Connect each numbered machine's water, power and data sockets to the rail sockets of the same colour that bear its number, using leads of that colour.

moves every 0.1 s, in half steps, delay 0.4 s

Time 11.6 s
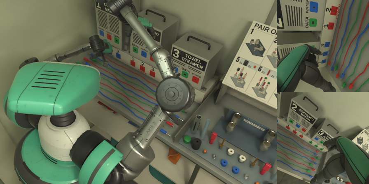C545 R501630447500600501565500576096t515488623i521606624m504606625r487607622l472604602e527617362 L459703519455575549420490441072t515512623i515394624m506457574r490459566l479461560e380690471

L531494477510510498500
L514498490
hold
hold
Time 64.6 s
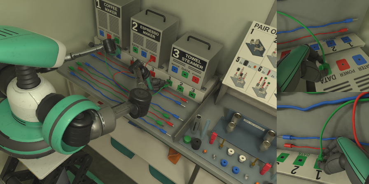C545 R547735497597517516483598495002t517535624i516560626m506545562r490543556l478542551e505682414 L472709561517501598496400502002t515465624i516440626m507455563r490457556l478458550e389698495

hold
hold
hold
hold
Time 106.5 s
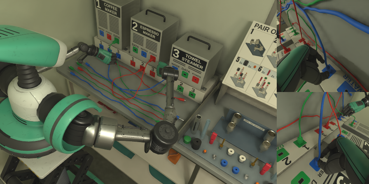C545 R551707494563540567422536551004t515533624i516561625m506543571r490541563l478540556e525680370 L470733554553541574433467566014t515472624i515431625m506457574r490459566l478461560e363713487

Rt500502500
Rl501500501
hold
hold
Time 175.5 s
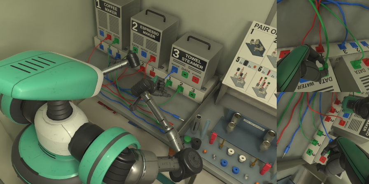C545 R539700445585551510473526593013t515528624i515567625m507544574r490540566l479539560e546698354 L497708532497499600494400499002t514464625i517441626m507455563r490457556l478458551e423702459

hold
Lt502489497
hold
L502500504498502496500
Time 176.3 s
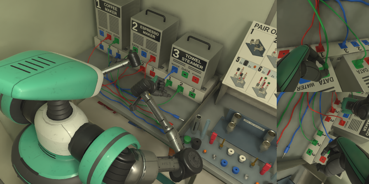C545 R539700445585551510473526593013t515528624i515567625m507544574r490540566l479539560e546698354 L498709533498500600494400500003t515466625i516441626m507455563r490457556l478458551e425701459

L510500511
L509500509502502499500
L507496510502506499500t500488496
L505496511502514499500t500485495i502514495
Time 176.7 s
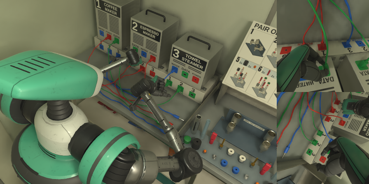C545 R539700445585551510473527593013t515528624i515567625m507544574r490540566l479539560e546698354 L500709536501504600487401504003t515466625i516441626m507455563r490457556l478458551e424701459

L501498511504526498500t500484495i503516495
L501498511506534499500t500483494i503518493
L500498509506534499500t500481493i503520492
L500498509504528498500t500479492i503522491
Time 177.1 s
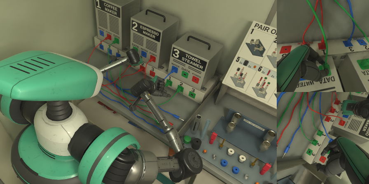C545 R539699445585551510473526593013t515528624i515567625m507544574r490540566l479539560e546698354 L501709537504503600487401504003t516465625i516441626m507455563r490457556l478458551e425701459

L503496507504516498500
hold
hold
L509496509498500501500
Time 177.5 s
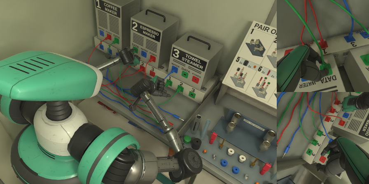C545 R539699445585551510473526593013t515528624i515567625m507544574r490540566l479539560e546698354 L500709537524501597487401504002t516465625i516441626m507455563r490457556l478458551e416703461

L510496513495498503500t502472488i506529487
L514496516495498503500t502469486i506531485
L518496520497500504500
L521498526t503469486
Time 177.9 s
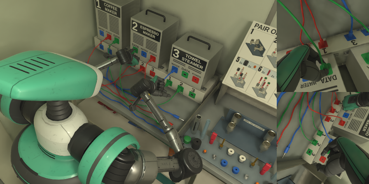C545 R539699445585551510473526593013t515528624i515567625m507544574r490540566l479539560e546698354 L500709537528500596487401504002t515465625i516441626m507455563r490457556l478458551e413704461

L523498529498502501500
hold
L511498515
hold
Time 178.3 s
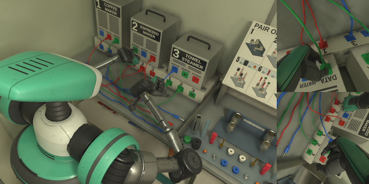C545 R539699445585551510473526593013t515528624i515567625m507544574r490540566l479539560e546698354 L501709538527504596490401507001t515464624i516441626m507455563r490457556l478458551e415702462

hold
L504498503
L495498494
L495498494
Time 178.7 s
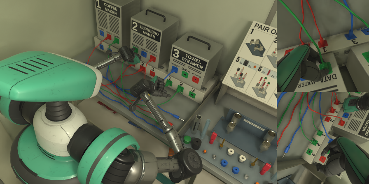C545 R539699445585551510473526593013t515528624i515567625m507544574r490540566l479539560e546698354 L502709539527505596490401508001t516464624i516441626m507455563r490457556l478458551e418701462

hold
L499498494t504472488i505528487
Lt503476490i504525489
Lt502480493i503520492
Lt501493498i501507498
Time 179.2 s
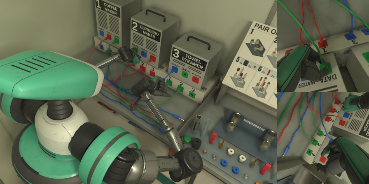C545 R540700446585551510473527593013t515528624i515567625m507544574r490540566l479539560e547698354 L502709539527505596490401508001t515464625i516441626m507455563r490457556l478458551e416702462

Lt500501500i501500500
Li500499500
Lt500501500i500499500
Lt500502500i500498500
Lt500506499i499496499m500500502r500501502l500501501
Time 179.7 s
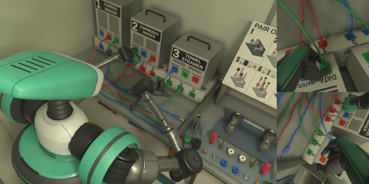C545 R539700446585551510473527593013t515528624i515567625m507544574r490540566l479539560e546698354 L502709539527505596490401508003t514465625i516440626m507455563r490457556l478458551e416702462

Lt500506500i499494499m500500504l501503503
Lt501504500i500496499m500500505r500502506l501503505
Li500499500m500503505r500501504l501502506
Lm499502505
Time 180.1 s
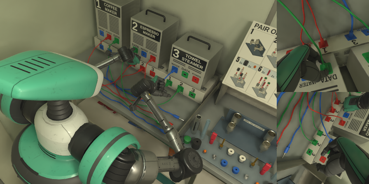C545 R539700445585551510473526593013t515528624i515567625m507544574r490540566l479539560e546698354 L502709538527505596490401508006t514467625i516438626m507455563r490457556l478458551e416702462

L498498496m499499504r500502503l500500503
L498498490m499499504r500502503
L492494477m500500502r500501503l500500502
L489486468m500500502
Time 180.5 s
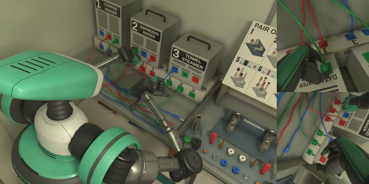C545 R539700445585551510473526593013t515528624i515567625m507544574r490540566l479539560e546698354 L502709538527505596490401508013t515472625i515433625m507456568r490459561l479461556e415702462

L485476459499500498500r500499501
L480472454498498496500r500499501
L478474457495494489500r500499501
L481478465491488482500
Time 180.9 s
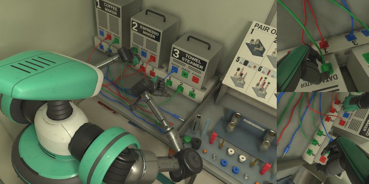C545 R539700445585551510473527593013t515528624i515567625m507544574r490540566l479539560e546698354 L501709536527505596490401508013t515472625i515433626m506457573r490461564l478461559e414703462

L482484471488484475500e498520486
L484488475486482471500
L484490475486482471500
L484488476486482471500
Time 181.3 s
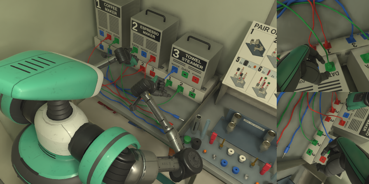C545 R539700445585551510473526593013t515528624i515567625m507544574r490540566l479539560e546698354 L497704527526505596486401509013t515472625i515433626m506456574r490460565l478461560e410705461

L483488477484482470500
L483490477484482470500
L482492475485480469500
L484494475486480471500
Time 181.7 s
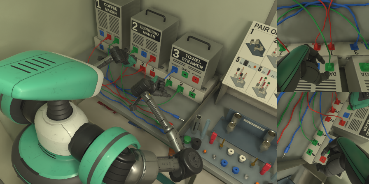C545 R539700445585551510473527593013t515528624i515567625m507544574r490540566l479539560e546698354 L493701522516510598466407515013t515472625i515433626m506456574r490460566l478461560e409709458

L482496475486482471500
L482498475486482471500
L482500475484482470500
L482498475484482470500
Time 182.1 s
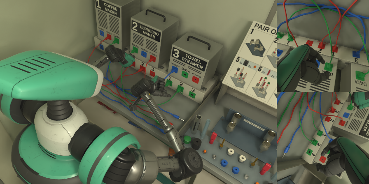C545 R539700445585551510473526593013t515528624i515567625m507544574r490540566l479539560e546698354 L489700517507519598445419520013t515472625i515433626m506456574r490460566l478461560e409712455

L482498475486482471500e501524469
L482498475486482471500e502524466
L482498475486482471500e502524466
L482496475484482470500
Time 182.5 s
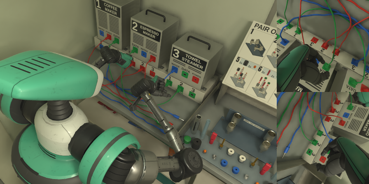C545 R539700445585551510473526593013t515528624i515567625m507544574r490540566l479539560e546698354 L485700512499529596427434519013t515472625i515433626m506456574r490460566l478461560e408717450

L481498478485482472500
L482498480487484473500
L486498484491488480500
L492498488494492487500
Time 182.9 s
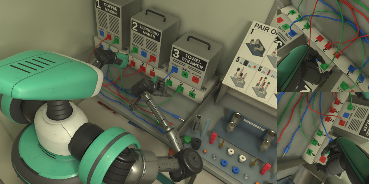C545 R539700445585551510473526593013t515528624i515567625m507544574r490540566l479539560e546698354 L481699507494540592413453515013t515472625i515433626m506456574r490460566l478461560e408722444

L495500494497494495500
L499500498499498498500
hold
hold
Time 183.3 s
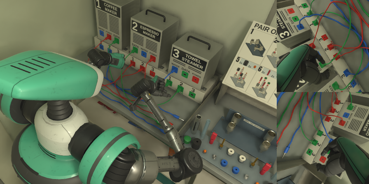C545 R539700445585551510473527593013t515528624i515567625m507544574r490540566l479539560e546698354 L478699502493550587404472509013t515472625i515433626m506456574r490460566l478461560e408725438

hold
B501507500
B502520500
B504535499
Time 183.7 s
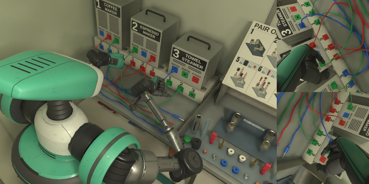C545 R539700445585551510473526593013t515528624i515567625m507544574r490540566l479539560e546698354 L477699502493551586404475507013t515472625i515433626m506456574r490460566l478461560e408726437

L489504510 B506546499
B507555499
B507559500
B507558499
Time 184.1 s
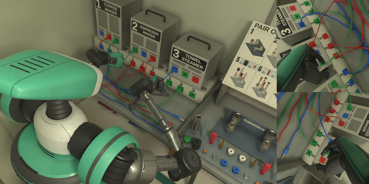C545 R537700448585552510473526593013t515527624i515567625m507544574r490540566l479539560e544698356 L475699504492550586404474507013t515472625i515433626m506456574r490460566l478461560e406726439

B506553499
B505546499
B504535500
B503521500
